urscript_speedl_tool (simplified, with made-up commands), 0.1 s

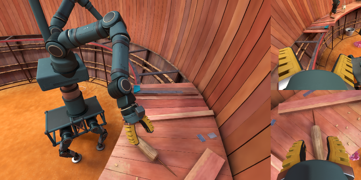R 26 406 286, 43 77 -47, -74 0 -67, 54. L -183 241 1222, 53 32 -78, -82 41 -39, 87. Camera 479, 0 57 82, 100 0 0

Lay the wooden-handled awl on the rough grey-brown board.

right: speedl(in_tool([-0.030, 0.004, 0.138, 0.04, 0.01, -0.07]), a=5)
right: rq_move(101)
left: speedl(in_tool([0.000, 0.000, 0.000, 0.00, 0.00, 0.00]), a=5)
left: rq_move(1)
